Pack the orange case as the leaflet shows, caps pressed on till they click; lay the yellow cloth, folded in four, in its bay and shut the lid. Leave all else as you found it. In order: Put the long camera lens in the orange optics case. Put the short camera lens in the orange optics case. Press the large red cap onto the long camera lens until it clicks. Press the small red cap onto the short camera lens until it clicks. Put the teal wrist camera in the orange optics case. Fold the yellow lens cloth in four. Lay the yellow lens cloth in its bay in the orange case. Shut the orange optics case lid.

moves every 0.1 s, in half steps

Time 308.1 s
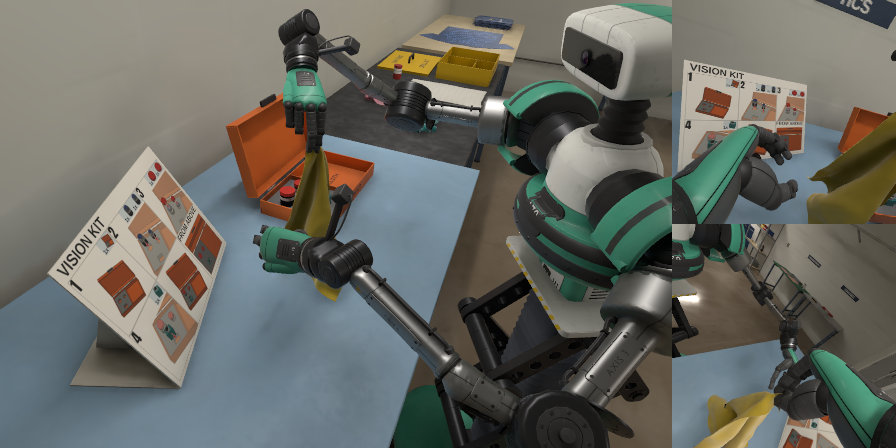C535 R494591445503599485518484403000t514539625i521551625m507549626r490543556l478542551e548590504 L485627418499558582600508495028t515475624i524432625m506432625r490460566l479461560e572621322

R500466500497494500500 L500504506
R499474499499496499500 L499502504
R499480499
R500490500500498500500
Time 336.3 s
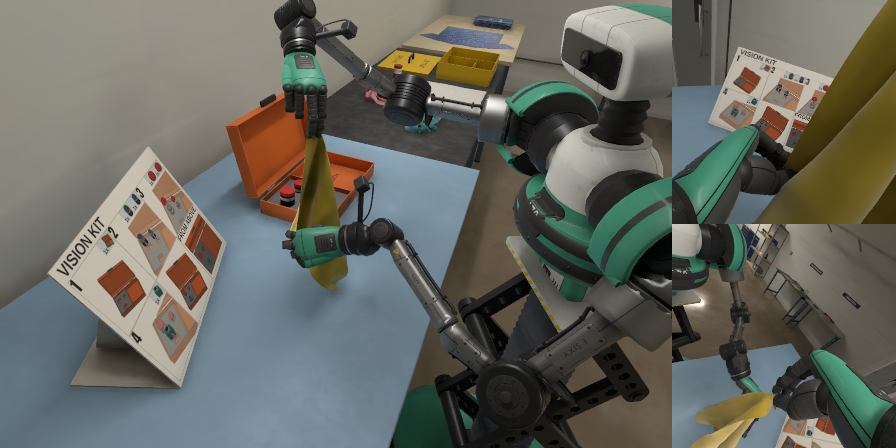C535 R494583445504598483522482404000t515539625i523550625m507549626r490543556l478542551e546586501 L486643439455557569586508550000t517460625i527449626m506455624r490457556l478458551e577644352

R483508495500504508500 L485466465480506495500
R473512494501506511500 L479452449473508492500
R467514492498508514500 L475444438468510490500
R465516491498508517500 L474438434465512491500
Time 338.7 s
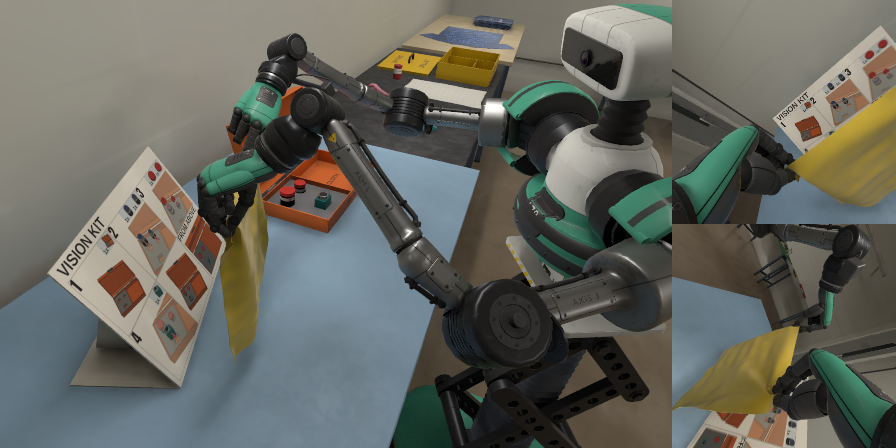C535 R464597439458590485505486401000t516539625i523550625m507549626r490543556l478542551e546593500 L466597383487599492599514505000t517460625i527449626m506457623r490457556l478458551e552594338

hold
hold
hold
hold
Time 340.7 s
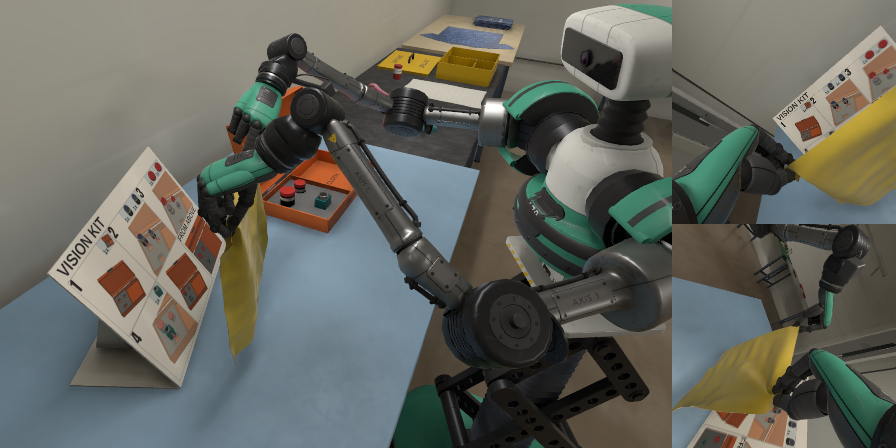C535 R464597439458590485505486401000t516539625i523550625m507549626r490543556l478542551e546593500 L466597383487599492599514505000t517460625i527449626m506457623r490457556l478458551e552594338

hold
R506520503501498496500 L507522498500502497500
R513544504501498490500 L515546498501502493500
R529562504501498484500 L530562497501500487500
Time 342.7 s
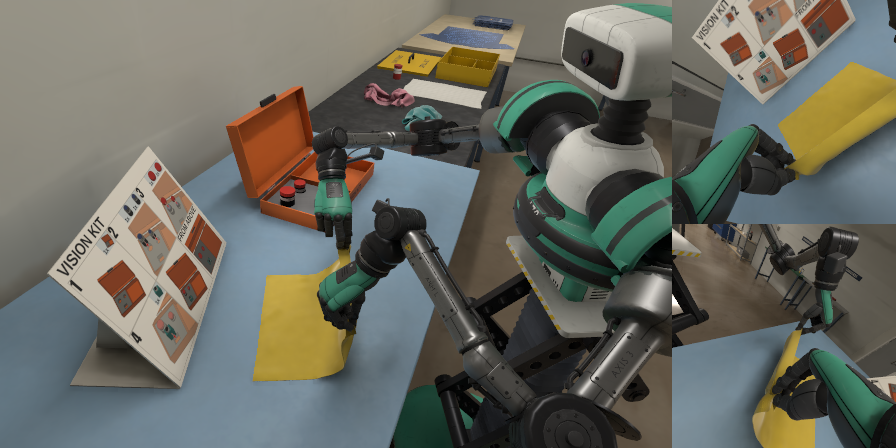C535 R512646442510599487505486401000t516539625i523550625m507549626r490543556l478542551e568617521 L515646385521598494598480505000t517460625i527449626m506457623r490457556l478458551e572620320

hold
hold
hold
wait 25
R484500491 L485502490
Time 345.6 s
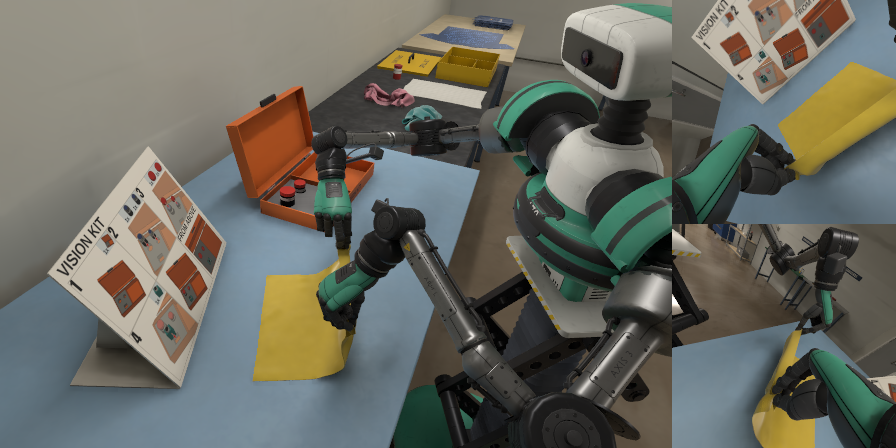C535 R512645442510599487505486401000t516539625i523550625m507549626r490543556l478542551e567617521 L515646385521598494598479505000t517460625i527449626m506457623r490457556l478458551e572620320

R464504484 L466506481
R444512479 L446514476499498499500
R431520478 L435524480500498497500
R428530484 L431532487500500497500
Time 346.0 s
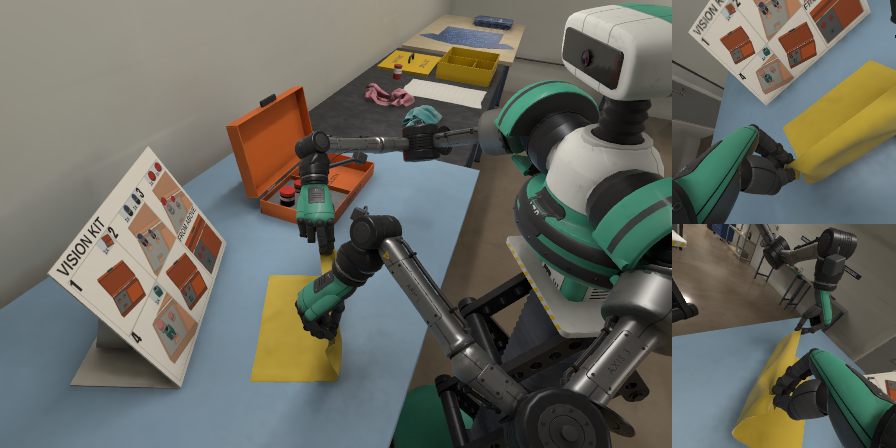C535 R503647439510599487505486401000t516539625i523550625m507549626r490543556l478542551e560617512 L506648381522597494598478506000t517460625i527449626m506457623r490457556l478458551e571619322

R430536491500500503500 L432536493500500497500
R433540497 L436542497500500497500
R438546498500500506500 L440548498500500497500
R443554498500502508500 L445554496500500497500
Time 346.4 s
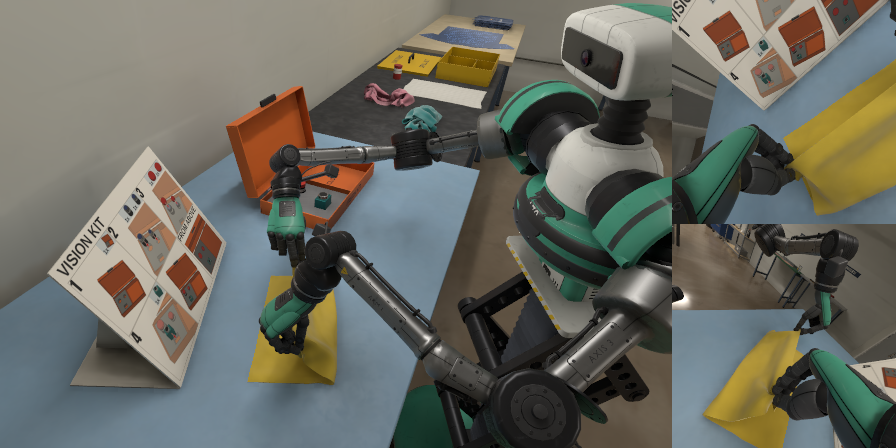C535 R487657437509599486506486401000t516539625i523550625m507549626r490543556l478542551e553617499 L491658379526596494597475506000t517460625i527449626m506457623r490457556l478458551e566620328

R449556497501502511500 L449556497501500499500
R457552497501502511500 L459552498501500499500
R466544499499502510500 L469544499
R476534500 L479534500500500500500
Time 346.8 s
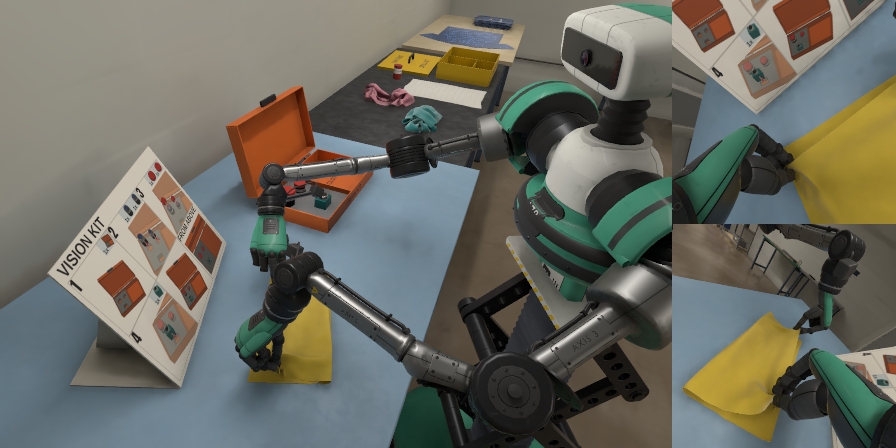C535 R477668436503599486505486401000t516539625i523550625m507549626r490543556l478542551e550616490 L481668379528596495596472506000t517460625i527449626m506457623r490457556l478458551e562621335

R484524499502500504500 L486526501
R492512500
R497504500 L500504500
hold
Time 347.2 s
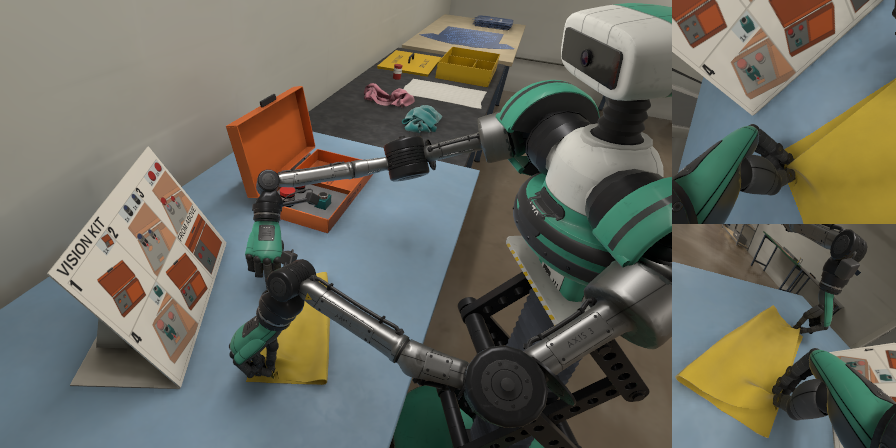C535 R475672436501599486506486401000t516539625i523550625m507549626r490543556l478542551e549616486 L479672379528596495596472506000t517460625i527449626m506457623r490457556l478458551e562621337

L500500500
hold
Rt503531486i497488494 Lm499509495
Rt501518492i499498498m499496496r500499502l500499501 Lt501480491i495508496m500501498r500501502l500501501
Rt500493499i500515501m500517500r500499503l501498505 Lt499500497i497495499m501486501r500501504l501501503
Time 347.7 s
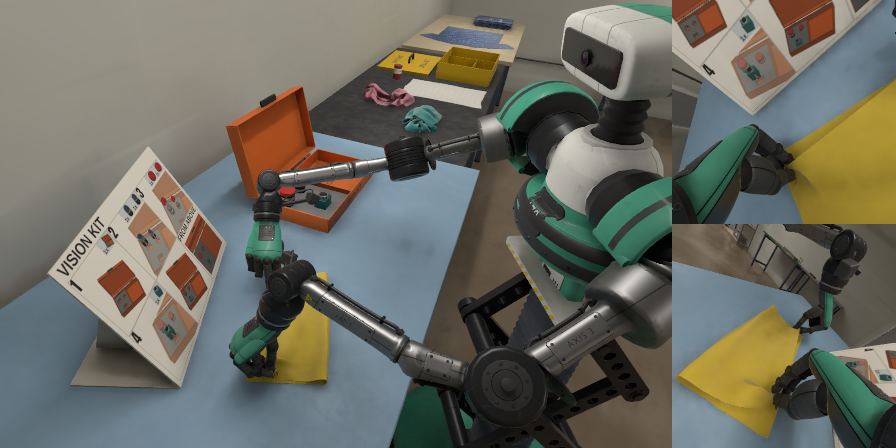C535 R475671436501599487506486401000t516539625i525550625m507549626r490542556l478542551e549616486 L479672379528596495596473506000t517460625i527449626m506457623r490458556l478458551e562621337

Rt499475500i501529501m500525500r500498508 Lt498514499i498484500m501481501r500502508l501502507
Rt499470500i500525500m499530500r500499505 Lt498518500i498482500m500475503r500501505l501502505
Rt499477500i499520499l500500502 Lt497518501i499484500m499480502l500501502
Ri498508499r500500502l500500502 Lt499507500i499493499m500490501r500500502l500500502
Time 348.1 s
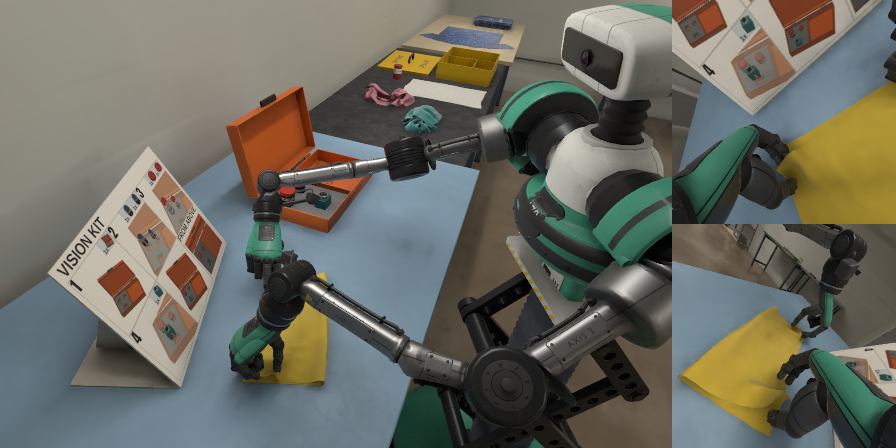C535 R475671436501599487505487401049t515514624i525577625m506579625r490541563l479540556e549616486 L479672379528596495596473506027t515475624i524433625m506432625r490459563l479461557e562621337

Rt500498500i499504500m500502500 Lt500501500i500496500m500498500r500501503l500500502
Rr500500502l500500502 Li500497500m500502500r500500502l501501502
Rr500500502 Lr500500502l500500502
hold
Li500498501l500500501
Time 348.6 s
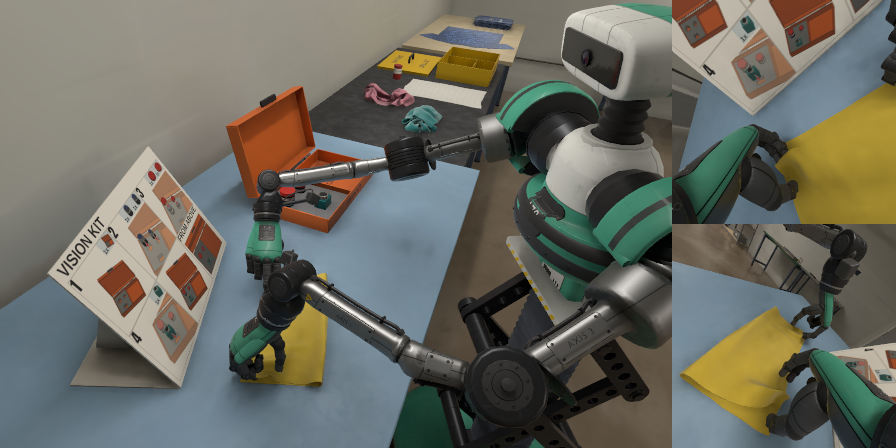C535 R475671436501599487505487401054t515512624i524582625m506581625r490540565l478540558e549616486 L479672379528596495596473506031t515476624i523430625m506431625r490460566l478461559e562621337

Rl501499501 L499500499
R500494508 L490492499
R499486516 L482482500
R499474513 L479464500i501500500
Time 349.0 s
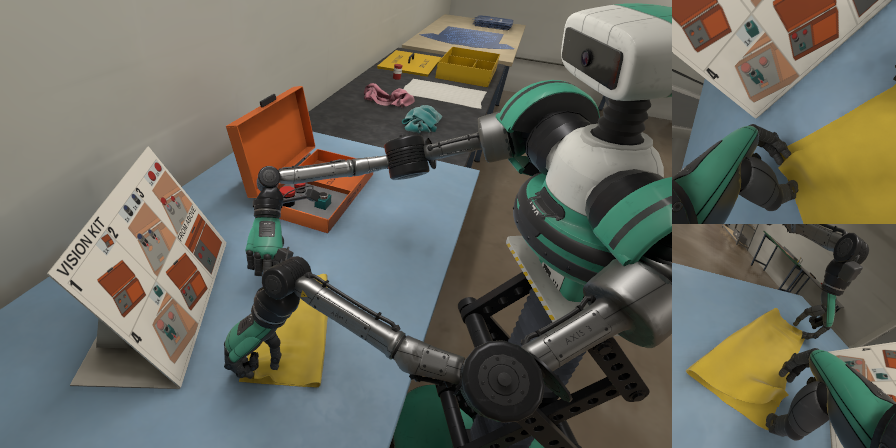C535 R475670438501599487505487401054t515512624i524582625m506581625r490540566l479539559e549616488 L477669379528596495596472506031t515476624i523429626m506431625r490460566l478461560e561620339

R502462504e500488521 L483448498i500502500
R508452491 L500438494502500507500
R514452478503500500500 L519432485504500514500e517490448
R525464458506500500500 L544434475505500521500
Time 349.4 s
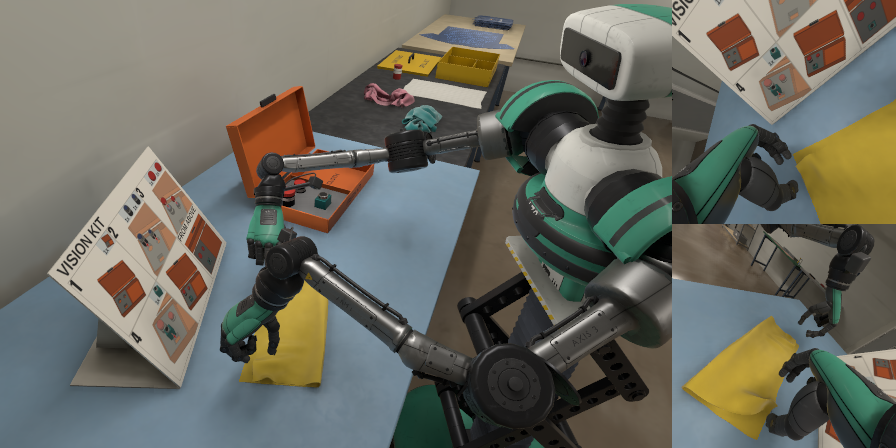C535 R477660435501599488506488401054t515512624i524582625m506581625r490540566l479539559e549614492 L478656377521598496598480505030t515476624i523431626m506431625r490460566l478461560e561617334

R532478443507500501500 L563438468509500526500
R536484436509500502500 L573440466510500531500
R536486436510502501500 L576440466510500531500
R536486436508502500500 L575442467509500529500
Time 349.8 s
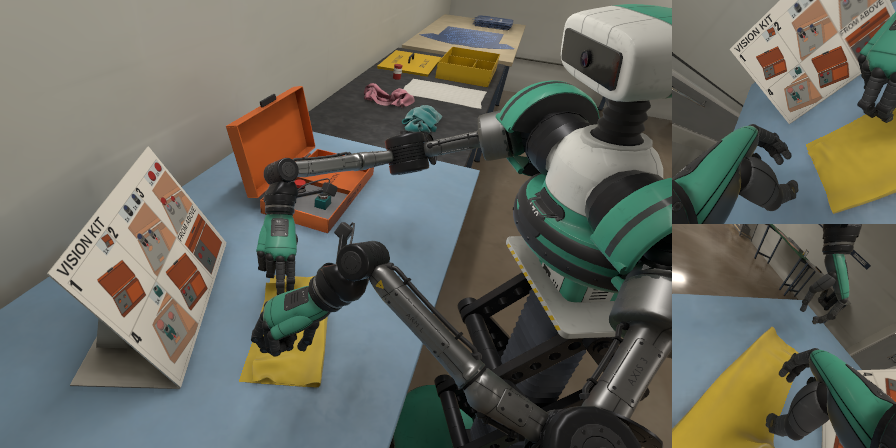C535 R484657422500600495505495400054t515512624i524582625m506581625r490540566l479539559e550615492 L492643370498600503600502505030t515476624i523431626m506431625r490460566l478461560e576618315

R533486439507500501500 L570446466509500526500
R527488449507500501500e494492486 L557456473507500522500
R519492464506500500500 L543468482507500517500
R510496482 L524482492
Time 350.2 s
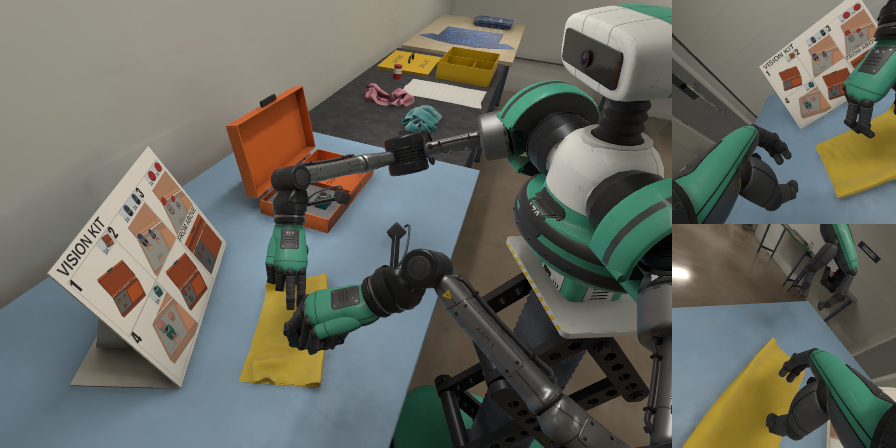C535 R489655412500600500505500400054t515512624i524582625m506581625r490540566l479539559e548614489 L503635365482598507598518505030t515476624i523431626m506431625r490460566l478461560e591614302

L507494498501502501500
R499500501
hold
hold
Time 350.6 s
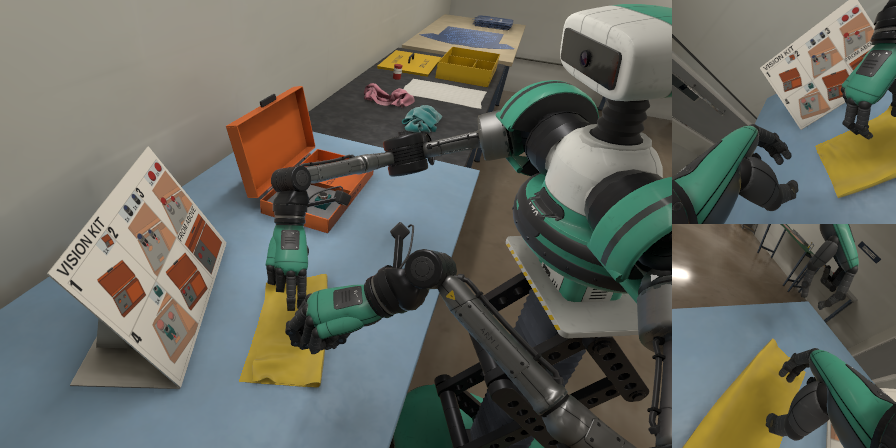C535 R489655412500600500505500400054t515512624i524582625m506581625r490540566l479539559e548614489 L503635365482598508598517505030t515476624i523431626m506431625r490460566l478461560e592613301

hold
hold
R501500499 L500498500
hold
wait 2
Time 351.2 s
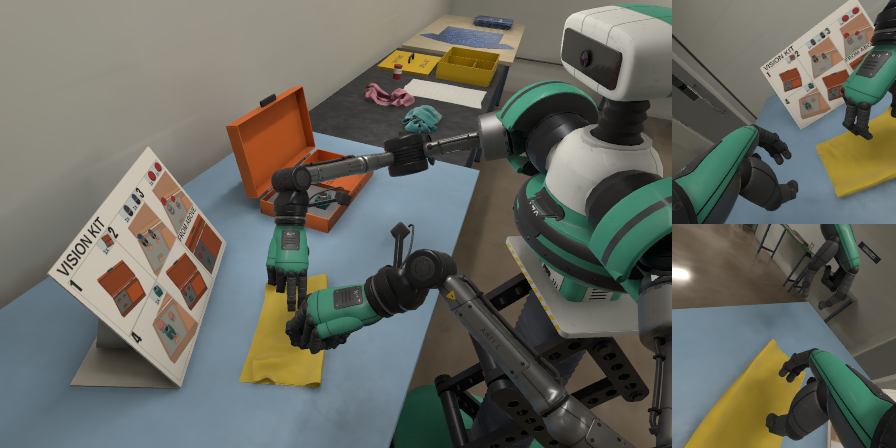C535 R489655412500600500505500400054t515512624i524582625m506581625r490540566l479539559e548614488 L503634365482598508598517505030t515476624i523431626m506431625r490460566l478461560e592613301

R490540496500508500500
R483578492500514500500
R484580494500514500500
R487556494500512503500
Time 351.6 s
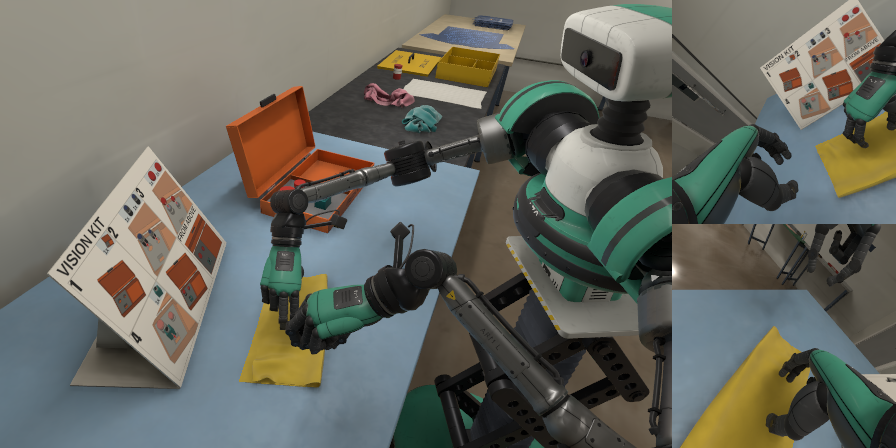C535 R486669411500600500496500400054t515512624i524582625m506581625r490540566l479539559e550618485 L503634365482598508598517505030t515476624i523431626m506431625r490460566l478461560e592613301

R494530497
L503498500
R500500500500500500500
R500500500
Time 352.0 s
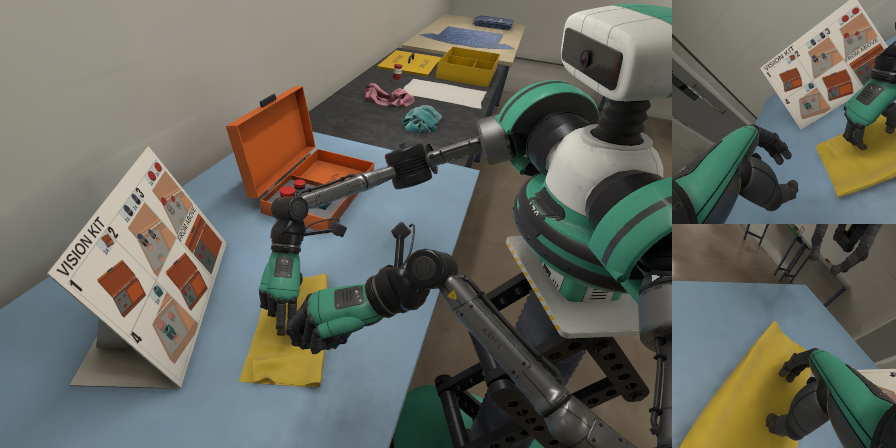C535 R486671411500600500495500400054t515512624i524582625m506581625r490540566l479539559e550620485 L503634365482598508598517505030t515476624i523431626m506431625r490460566l478461560e593613301

hold
hold
R500504500
R500508500
R501512499
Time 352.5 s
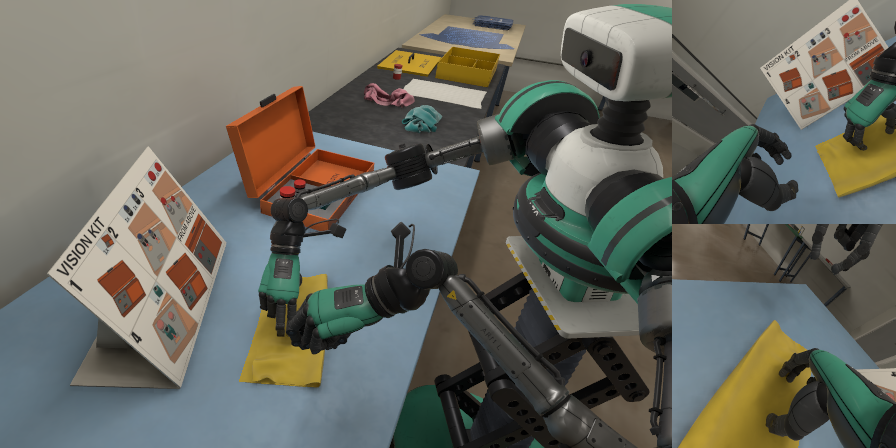C535 R486672411500600500495500400054t515512624i524582625m506581625r490540566l479539559e550620484 L503634365482598508598517505030t515476624i523431626m506431625r490460566l478461560e593613301

R501512499
R501512501
R501510501
R500512503
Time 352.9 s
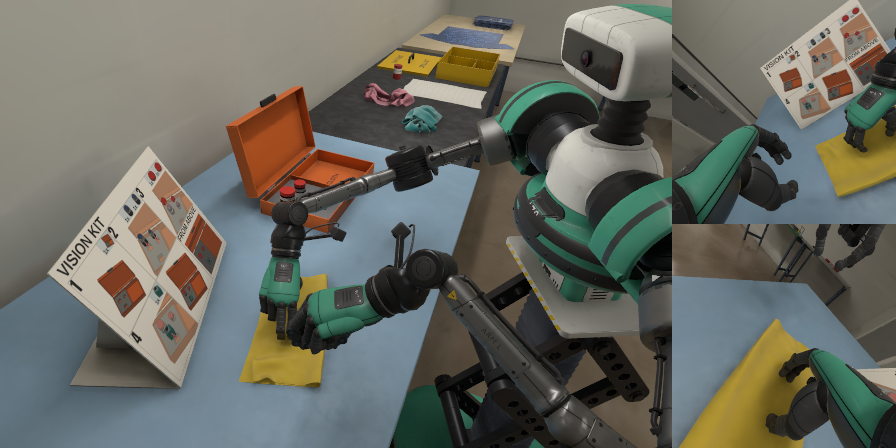C535 R486674410499600500495500400054t515512624i524581625m506581625r490540566l479539559e551621484 L503634365482598508598517505030t515476624i523431626m506431625r490460566l478461560e593613301

R500500500
Rm500501500
R499500501
hold
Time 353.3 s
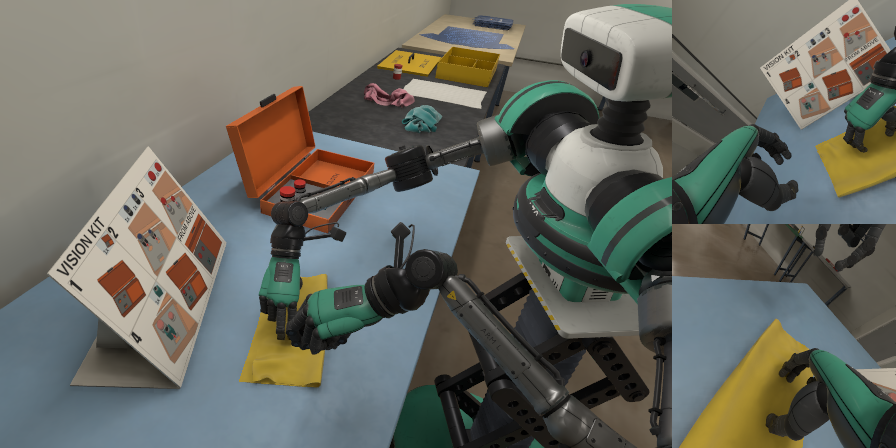C535 R486674410500600500495500400054t515512624i524581625m506581625r490540566l479539559e551620484 L503634365482598508598517505030t515476624i523431626m506431625r490460566l478461560e593613301

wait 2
Rt500504500i500495500m500496500
R500504500t500505500
R500508500i500495500m500495500
R500510503t500505500i500495500m500495500
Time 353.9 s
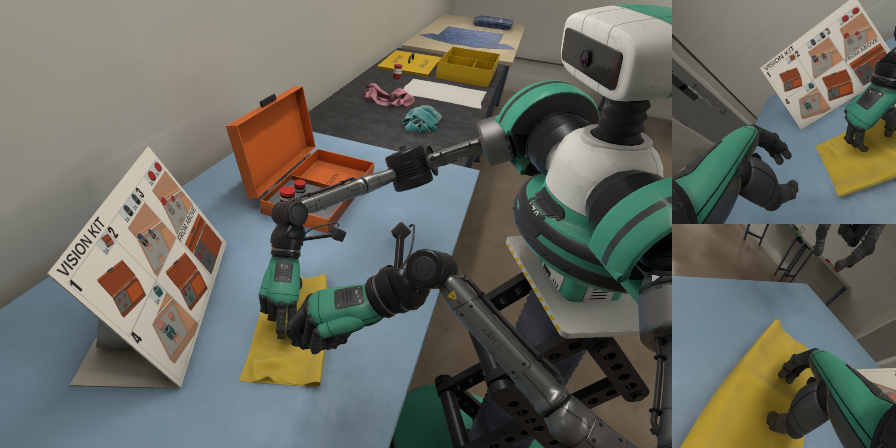C535 R486674410499600500495500400048t515515625i524579625m506578625r490540566l479539559e551621484 L503634365482598508598517505030t515476624i523431626m506431625r490460566l478461560e593613301

R500510503i500495500
Ri500495500m500495500
Rt500505500i500495500m500495500
Ri500495500
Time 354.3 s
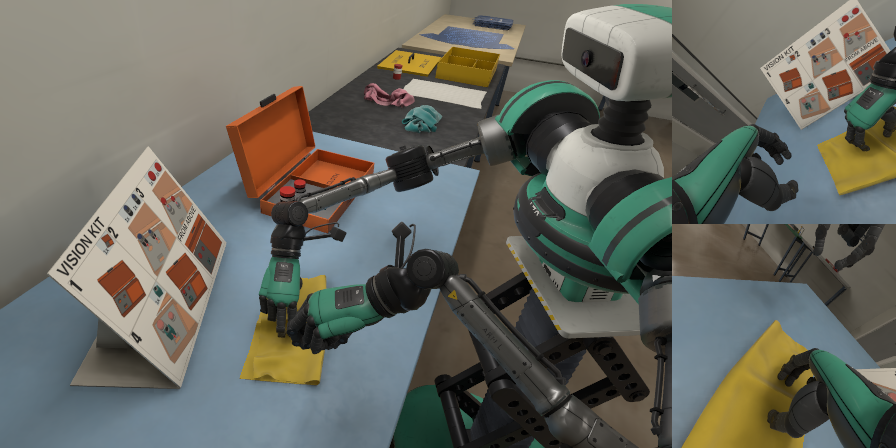C535 R486674410499600500495500400043t515517625i524575625m506573625r490540566l479539559e551621483 L503634365482598508598517505030t515476624i523431626m506431625r490460566l478461560e593613301

Rt500505500i500495500m500495500
Rt500505500i500495500m500495500
Rt500506500i500495500
Rt500506500i500495500m500495500
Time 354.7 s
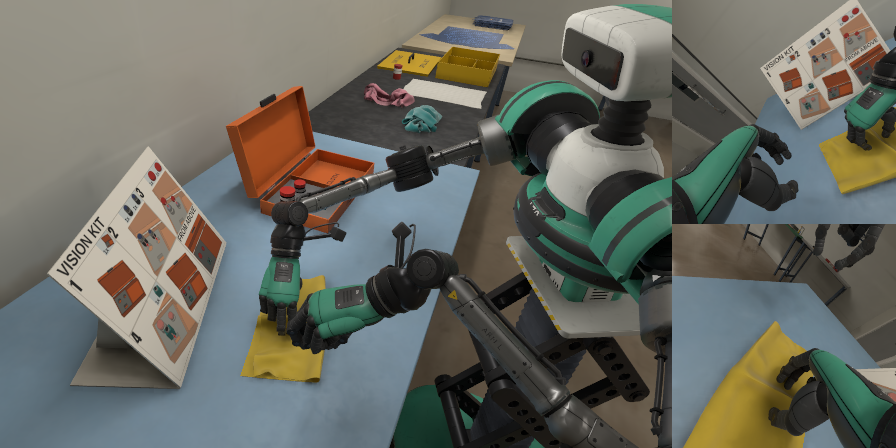C535 R486674410499600500495500400033t515520625i524569625m506567625r490540566l479539559e551620483 L503634365482598508598517505030t515476624i523431626m506431625r490460566l478461560e593613301

Rt500506500i500495500m500495500
Rt500507500i500495500m500495500
Rt501507499i500495500m500495500
R500508503t501507499i500495500m500495500
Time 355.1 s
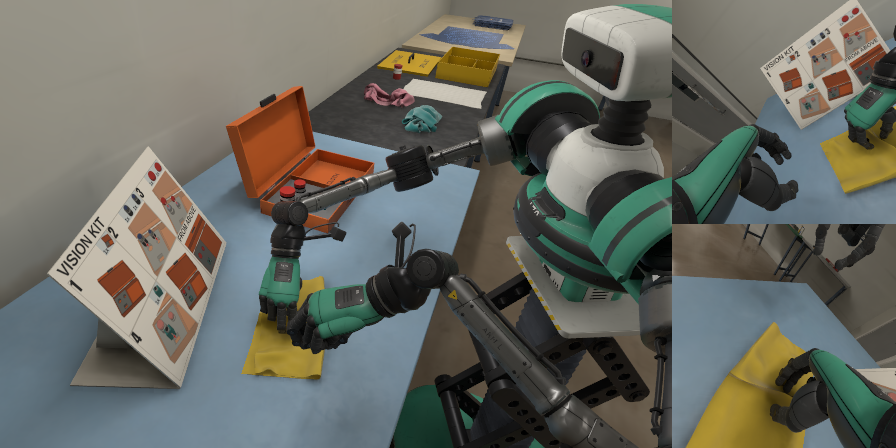C535 R486674410499600500495500400022t514526625i524564625m506562625r490540566l479539559e551620483 L503634365482598508598517505030t515476624i523431626m506431625r490460566l478461560e593613301

Rt501507500i500495500m500495500
Rt500505500i500494500m500495500
R500510503t500505500i500494500m500495500
Rt500507500i500494500m500495500
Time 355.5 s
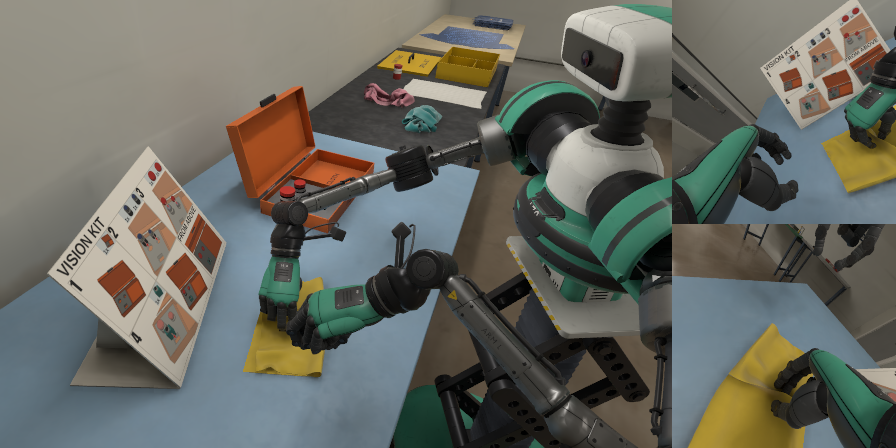C535 R486674410499600500495500400012t515530625i524559626m506556625r490540566l479539559e551620483 L503634365482598508598517505030t515476624i523431626m506431625r490460566l478461560e593613301

Ri500493500m500495500
R500510503t500507499i499493499m500495499
Rt500509499i499492499m500494500
Rt500507498m500498499
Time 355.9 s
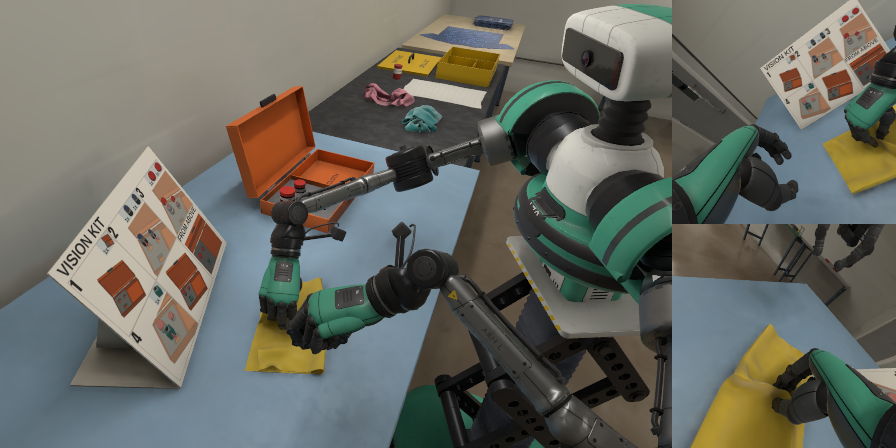C535 R486674410499600500495500400004t515534625i524553626m506551626r490540566l479539559e551620483 L503634365482598508598517505030t515476624i523431626m506431625r490460566l478461560e593613301

Rt501518494i498491497m499493496r500500498l500500499
Rt503529488i496486494m499487492r500500497l500500497
Rt504534486i495484493m498485492l501500497
Rt504533486m500485492r500500497
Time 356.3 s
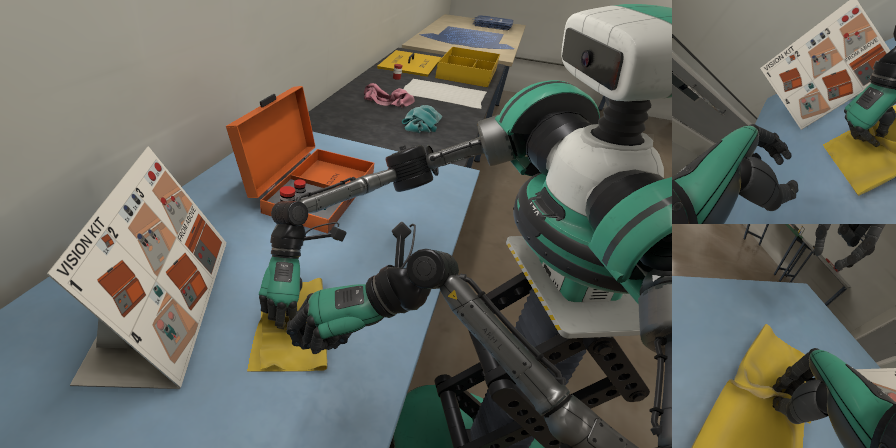C535 R486674410499600500495500400000t515536625i524551626m503550625r490540563l479539557e551620483 L503634365482598508598517505030t515476624i523431626m506431625r490460566l478461560e593613301

Rr500500497l501501498
Rl501500498
Rr500500497l500500498
R500496500t502529488i493488495m499487493l500500498
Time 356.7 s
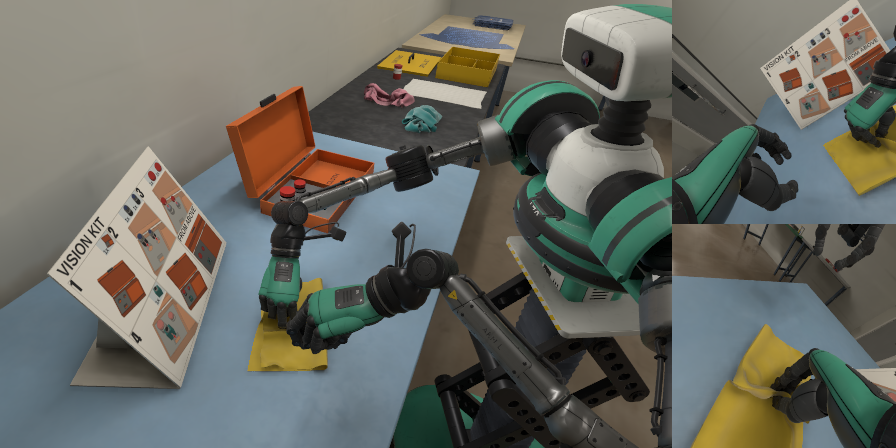C535 R486673410499600500495500400000t516536625i527550626m506551626r490540560l479539554e551620484 L503634365482598508598517505030t515476624i523431626m506431625r490460566l478461560e593613301

R500486500t502526490i494489496m499488494r500501497l500500498
R500470503t502524491m500489495l500501498
R500450503t502522492i496489496m501490495r500501498l500501498
R501432501t502522492r500501498
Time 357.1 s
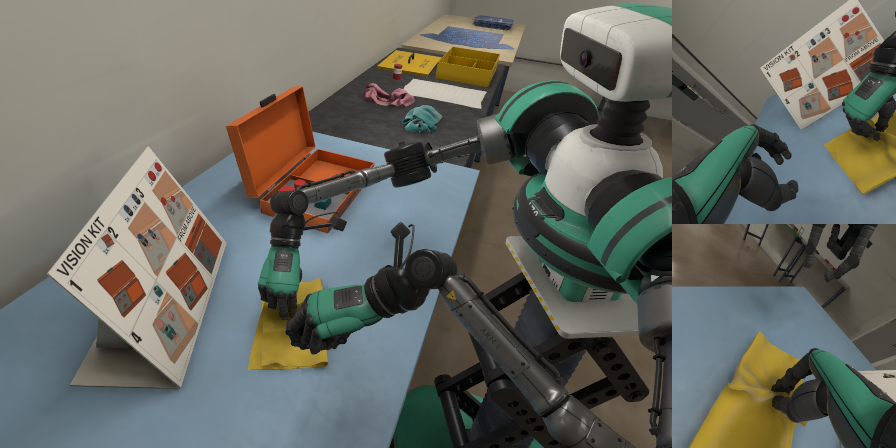C535 R486666411500600500495500400000t516536625i524550626m508550626r490541557l478540552e550619485 L503634365482598508598517505030t515476624i523431626m506431625r490460566l478461560e593613301

R503420500i496491496l500501499
R500414500t501521493r500501499l500501499
R500412500m498491495r500501499
R500410500i498490496r499502499
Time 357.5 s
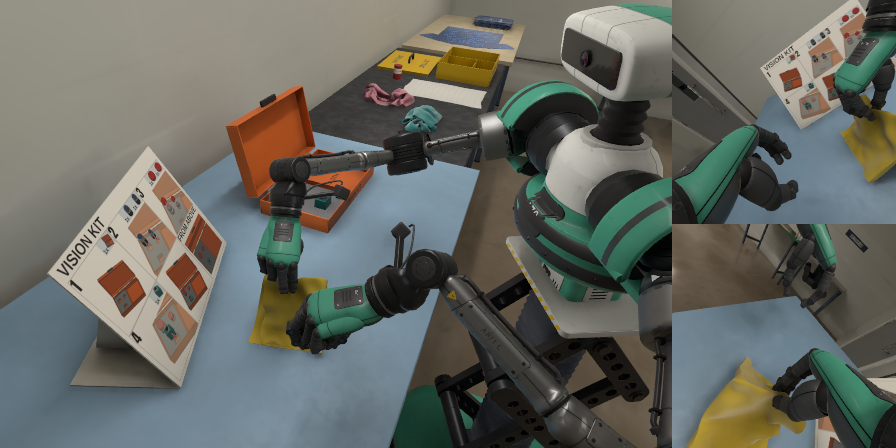C535 R486650411499600500495500400000t516536625i524551626m507550626r490542556l478542551e548613487 L503634365482598508598517505030t515476624i523431626m506431625r490460566l478461560e593613301

R501410501t501520493e486456506
R505416512500504500500e491462516
R515432535500510500500
R523454558500518500500
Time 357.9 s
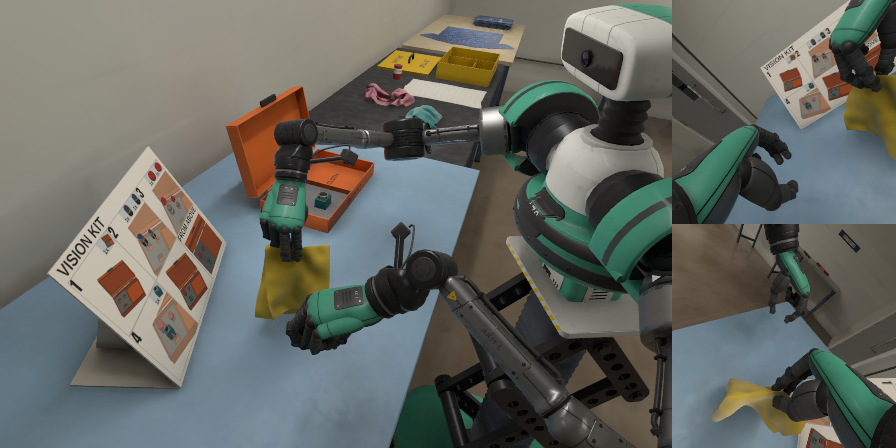C535 R488631415499600500490500401000t515536625i525550626m506550626r489543556l478542551e546606491 L503634365482598508598517505030t515476624i523431626m506431625r490460566l478461560e593613301

R530478575503522500500
R533494580503524500500
R534500582500524500500
R534500582500524500500
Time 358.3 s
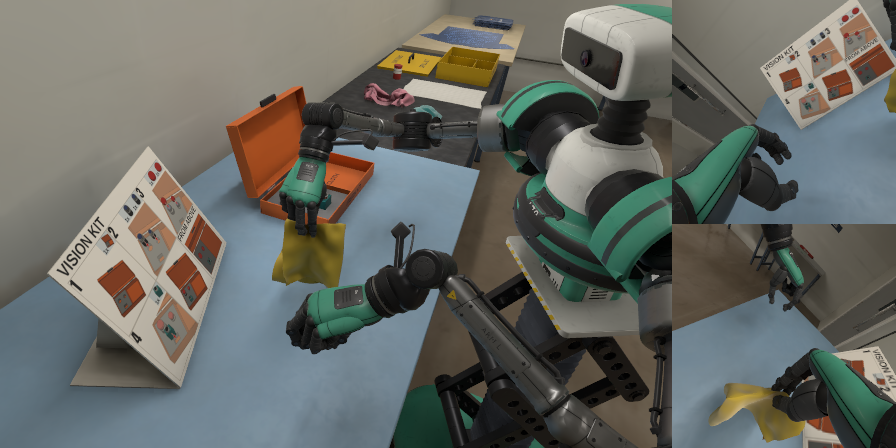C535 R495629433498600501472500404000t515537625i525550626m506550626r489543556l478542551e554608509 L503634365482598508598517505030t515476624i523431626m506431625r490460566l478461560e593613301

R534500582501524499500
R534500582501524499500e557490575
R534500582500524500500
R534500582500524500500
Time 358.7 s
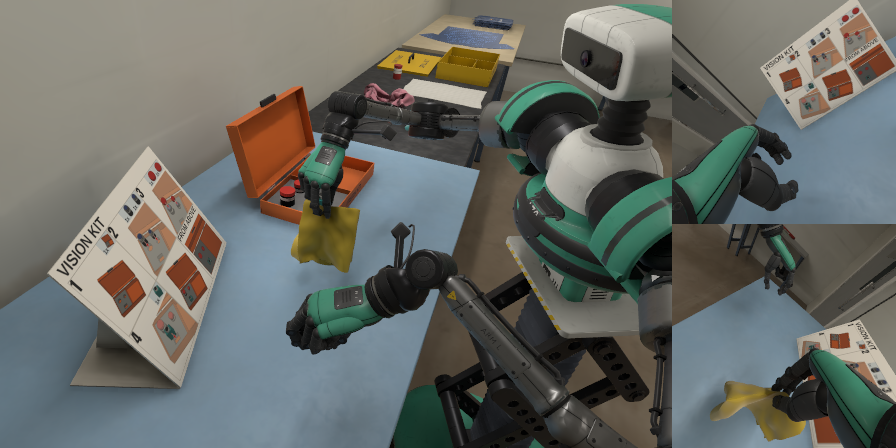C535 R502629450498600502455500411000t515537625i525550626m506550626r489543556l478542551e566607525 L503634365482598508598517505030t515476624i523431626m506431625r490460566l478461560e593613301

R534500582501522499500
R534500582503522500500
R534500582503524500500
R534500582501524499500
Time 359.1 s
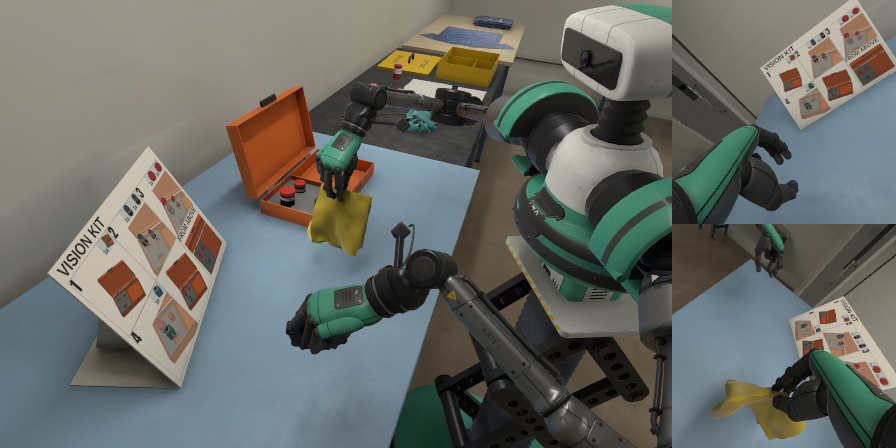C535 R509629468498600503440501420000t515537625i525550626m506550626r489543556l478542551e583601538 L503634365482598508598517505030t515476624i523431626m506431625r490460566l478461560e593613301

R536500580500524500500
R534500582500524500500
R534500582501524499500
R536500580501524499500
